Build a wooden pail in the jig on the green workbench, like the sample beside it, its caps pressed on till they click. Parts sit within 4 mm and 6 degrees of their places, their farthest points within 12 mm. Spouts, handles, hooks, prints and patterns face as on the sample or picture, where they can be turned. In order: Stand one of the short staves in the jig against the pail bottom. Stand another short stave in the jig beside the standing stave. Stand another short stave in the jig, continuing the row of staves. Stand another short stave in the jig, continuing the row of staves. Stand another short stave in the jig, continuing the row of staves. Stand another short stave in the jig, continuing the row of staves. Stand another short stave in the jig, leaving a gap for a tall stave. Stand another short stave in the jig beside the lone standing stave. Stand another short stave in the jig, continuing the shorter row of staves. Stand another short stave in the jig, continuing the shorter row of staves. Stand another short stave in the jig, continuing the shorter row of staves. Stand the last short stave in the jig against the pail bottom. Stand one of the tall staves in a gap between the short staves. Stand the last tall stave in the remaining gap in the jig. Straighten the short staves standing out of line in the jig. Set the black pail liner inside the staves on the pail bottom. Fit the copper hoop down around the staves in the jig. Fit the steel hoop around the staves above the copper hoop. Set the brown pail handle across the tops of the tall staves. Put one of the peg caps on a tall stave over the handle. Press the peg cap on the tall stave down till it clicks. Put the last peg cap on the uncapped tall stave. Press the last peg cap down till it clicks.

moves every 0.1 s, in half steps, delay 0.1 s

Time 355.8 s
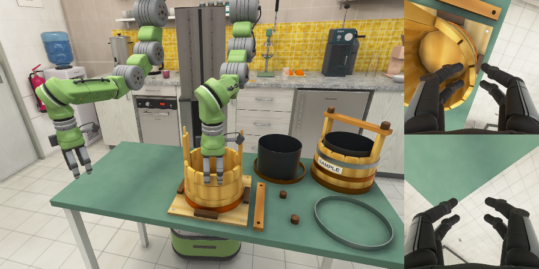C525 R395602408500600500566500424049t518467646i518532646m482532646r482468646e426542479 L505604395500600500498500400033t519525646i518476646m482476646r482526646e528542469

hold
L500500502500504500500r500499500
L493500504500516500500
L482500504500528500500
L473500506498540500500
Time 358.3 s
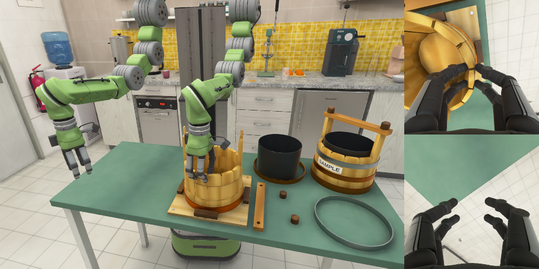C525 R395602408500600500566500424049t518467646i518532646m482532646r482468646e426542479 L496604397500600500455501411010t518512646i518486647m482486647r482512647e524541469

Lt500492496i500514494m500514494r500485493
Lt500483491i500526486m500527486r500472485
Lt500477487i500534479m500534479r500465478
Lm500533480
Li500532481r500467479
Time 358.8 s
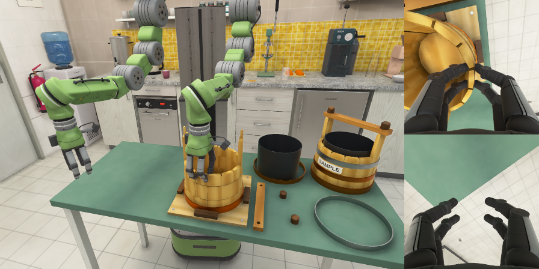C525 R395602408500600500566500424049t518467646i518532646m482532646r482468646e426542479 L496605397500600500455501411006t518510646i518488646m482488646r482509646e524541469

L501496504500502502500
hold
L502496502500502502500
L500496502500502502500
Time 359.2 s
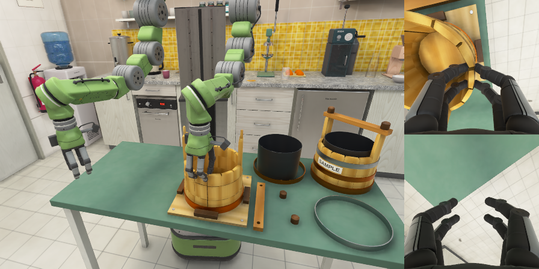C525 R395602408500600500566500424049t518467646i518532646m482532646r482468646e426542479 L496604397500600501454500411005t519510645i518489646m482488646r482509646e525541469

L500498502500502502500
L501498504
hold
hold
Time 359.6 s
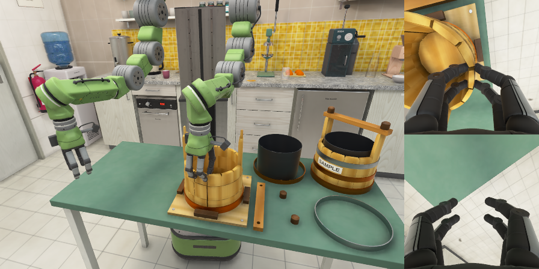C525 R395602408500600500566500424049t518467646i518532646m482532646r482468646e426542479 L496604397499600501453500411005t519510645i518489646m482488646r482509646e525541469

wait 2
L500500502
L500502502498500498500
L501502504
hold
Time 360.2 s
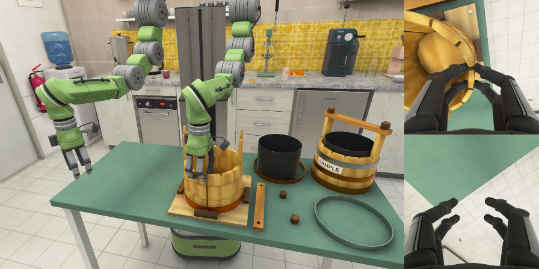C525 R395602408500600500566500424049t518467646i518532646m482532646r482468646e426542479 L495605397500600500453500411005t519510645i518489646m482488646r482509646e524541469

hold
Lt500489495i500518492m500518492r500482491
Lt500501500i500501500m500501500r500499500
Li500499500m500499500r500501500
Lt500501500i500498500m500498500r500501500
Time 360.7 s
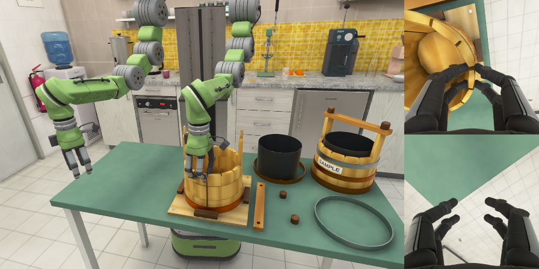C525 R395602408500600500566500424049t518467646i518532646m482532646r482468646e426542479 L495605397500600500453500411008t519512646i518488646m482487646r482511647e524541470

Lt500501500i500498500m500498500r500501500
Lt500502500i500498500m500498500r500502500
Lt500510500i500491500m500491500r500511500
Lt500512500i500490500m500490500r500513499
Lm500492500r500511500
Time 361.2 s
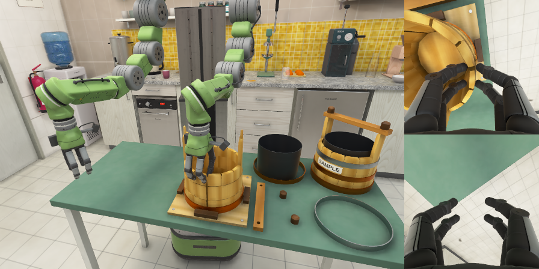C525 R395602408500600500566500424049t518467646i518532646m482532646r482468646e426542479 L495605398500600500453500411019t519518646i518482646m482481646r482517647e524541470

hold
hold
hold
Lt500500501
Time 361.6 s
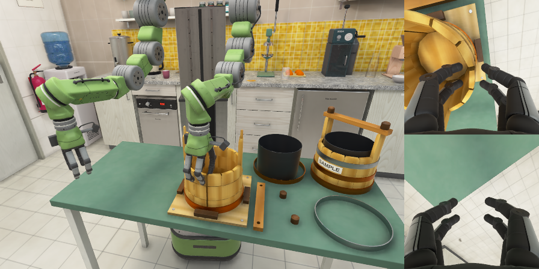C525 R395602408500600500566500424049t518467646i518532646m482532646r482468646e426542479 L495605398500600500453500411033t519525646i518476646m482475646r482525647e524541470

hold
hold
hold
hold
hold
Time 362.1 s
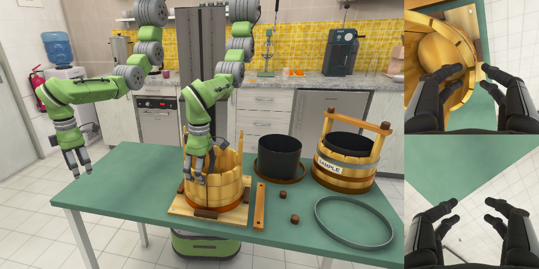C525 R395602408500600500566500424049t518467646i518532646m482532646r482468646e426542479 L495605398500600500453500411033t519525647i518475646m482475646r482525647e524541470

hold
L512498499500484500500t500499500i500501500m500501500r500499500
L523496495500468500500t500493498i500508498m500508498r500492498
L537496492500454500500t500497500i500502500m500502500r500498500
L543496491500448498500t500496499i500505499m500505499r500494499
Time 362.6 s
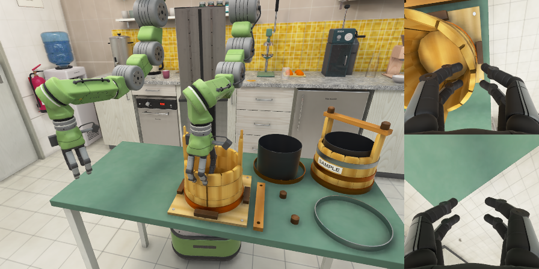C525 R395602408500600500566500424049t518467646i518532646m482532646r482468646e426542479 L497605397500600500464500407030t519523647i518477646m482477646r482523646e525542469

L540498495500452498500t500491497i500512496m500512496r500487496
L530498497500464500500t500501501i500499501m500499501r500501501
L519498502500480500500t500503501
L509498502
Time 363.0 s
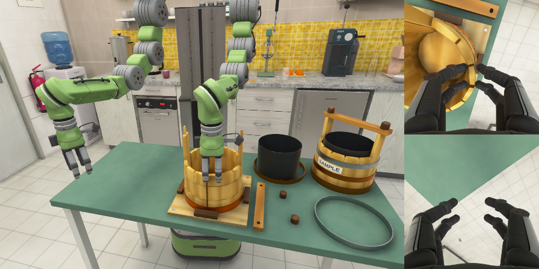C525 R395602408500600500566500424049t518467646i518532646m482532646r482468646e426542479 L505604395500600500496500400014t519516645i518486644m482486644r482514644e528543469

hold
hold
Lt500497500i500503500m500503500r500497500
Lt500495500i500505500m500505500r500494500
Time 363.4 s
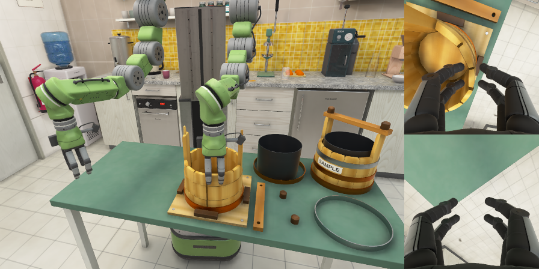C525 R395602408500600500566500424049t518467646i518532646m482532646r482468646e426542479 L506604395500600500499500400027t519521647i518479647m482479647r482521647e529543469

Li500505500m500505500
Lt500495500i500505500m500505500r500494500
Lt500495500i500505500m500505500r500494500
Lt500495500i500505500m500505500r500494500
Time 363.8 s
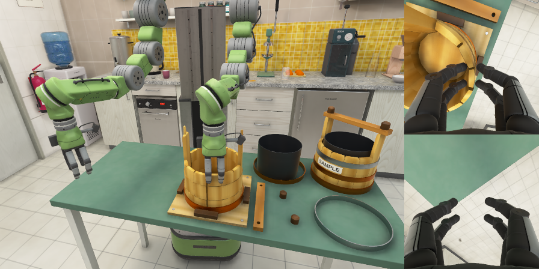C525 R395602408500600500566500424049t518467646i518532646m482532646r482468646e426542479 L506604395501600500499500400015t519516647i518484647m482484647r482515647e529543469

Lt500495500i500505500m500505500r500494500
Lt500495500i500506500m500502500r500497500
Lt500495498i500508497m500508497r500491496
Lt500487493i500521489m500522489r500478488
Lt500478487i500533479m500533480r500467479
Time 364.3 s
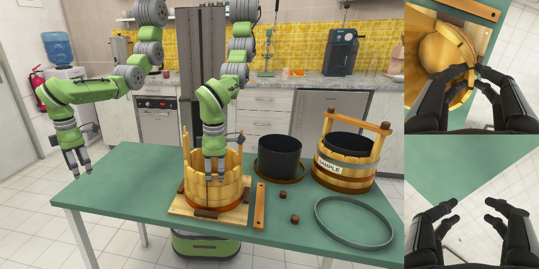C525 R395602408500600500566500424049t518467646i518532646m482532646r482468646e426542479 L506604395501600500499500400008t519512647i518487648m482486647r482511648e529543469

Lt500477487i500534479m500535479r500466479
L500498502i500533480m500534480r500467480
L500498502500500502500m500533480
L500496502500502502500
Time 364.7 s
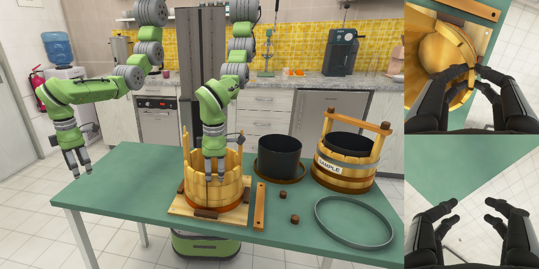C525 R395602408500600500566500424049t518467646i518532646m482532646r482468646e426542479 L506604395501600500499500400005t519510646i518489646m482488646r482510646e529543469

L500498502
L500500502
L501502504
hold
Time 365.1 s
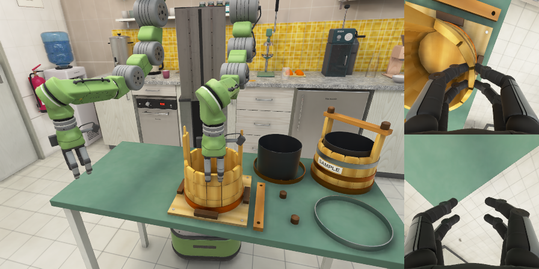C525 R395602408500600500566500424049t518467646i518532646m482532646r482468646e426542479 L505604395500600500498500400005t519510646i518489646m482488646r482510646e529543469

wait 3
Lt500483491i500526486m500526486r500474486
Lt500494497i500509496m500509496r500491496
Lt500501500i500499500m500499500r500501500
Lt500501500i500499500m500499500r500501500
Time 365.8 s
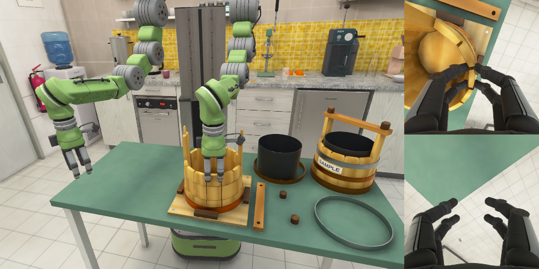C525 R395602408500600500566500424049t518467646i518532646m482532646r482468646e426542479 L505604395500600500498500400007t519511646i518488646m482488646r482510646e529543469

Lt500502500i500499500m500499500r500501500
Lt500502500i500498500m500498500r500502500
Lt500506500i500494500m500495500r500507500
Lt500512500i500488500m500488500r500514500
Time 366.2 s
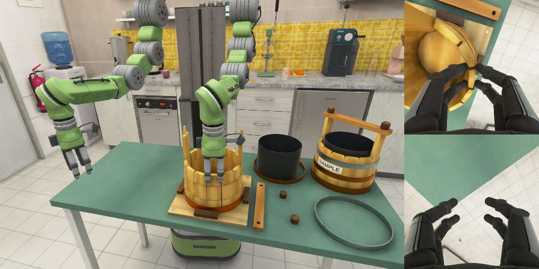C525 R395602408500600500566500424049t518467646i518532646m482532646r482468646e426542479 L505605395500600500498500400012t519514646i518486647m482485646r482513647e529543469

Lt500510500i500490500m500490500r500512500
Lm500493500r500508500
hold
hold
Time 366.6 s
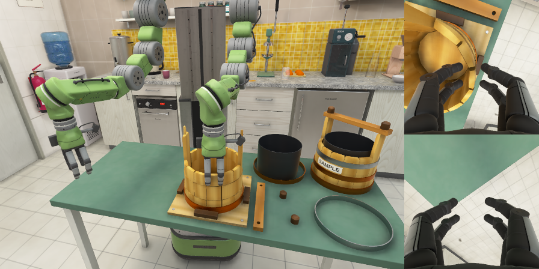C525 R395602408500600500566500424049t518467646i518532646m482532646r482468646e426542479 L505605395500600500498500400033t519524646i518476647m482475646r482525647e529543469

L502494502
L502474502
L501452504500498500500
L498444509500490500500
L496452517500478500500
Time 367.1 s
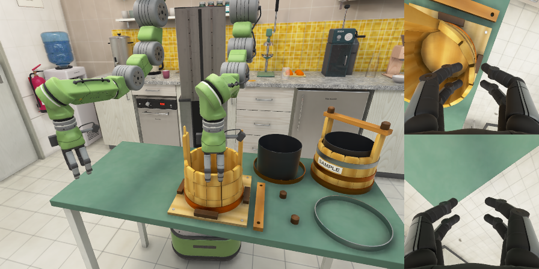C525 R395602408500600500566500424049t518467646i518532646m482532646r482468646e426542479 L505600395500600500498500400033t519525646i518475647m482475646r482525647e529542469

L493472532500458500500
L488494548500442500500
L484504557502428500500
L484504559502420500500
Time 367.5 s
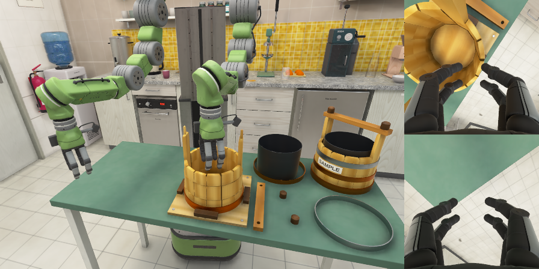C525 R395602408500600500566500424049t518467646i518532646m482532646r482468646e426542479 L503594401500600499526500403033t519525646i518475647m482475646r482525647e529543474

L490504557502418500500
L498504556500418500500
L510504555500416500500
L522504553502416500500
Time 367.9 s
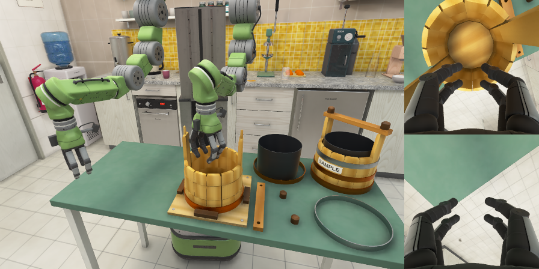C525 R395602408500600500566500424049t518467646i518532646m482532646r482468646e426542479 L501595413500600499576500434033t519525646i518475647m482475646r482525647e529549483

L533504548502418500500
L544504543502418500500
L556504541500416500500
L562504538500418500500
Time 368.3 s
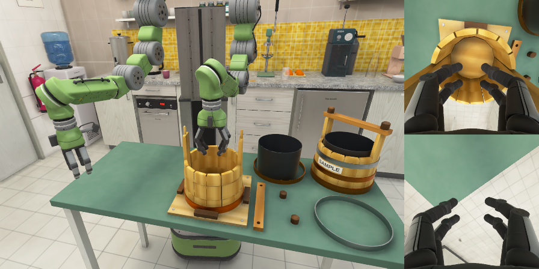C525 R395602408500600500566500424049t518467646i518532646m482532646r482468646e426542479 L507595423500600500599500489033t519525646i518475647m482475646r482525647e534555492

L563504535502422500500
L561504534502428500500
L547504527500444500500e517500529
L533504517500462500500e511494520
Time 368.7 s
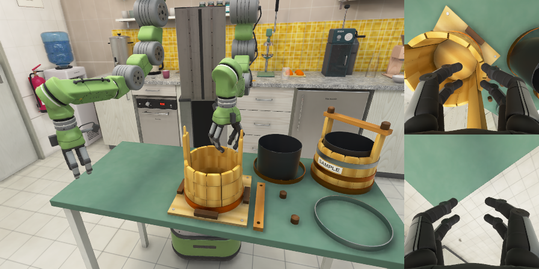C525 R395602408500600500566500424049t518467646i518532646m482532646r482468646e426542479 L520596430500600500589500545033t519525646i518475647m482475646r482525647e539558501

L516500509502482500500
L505500505502494498500
hold
hold
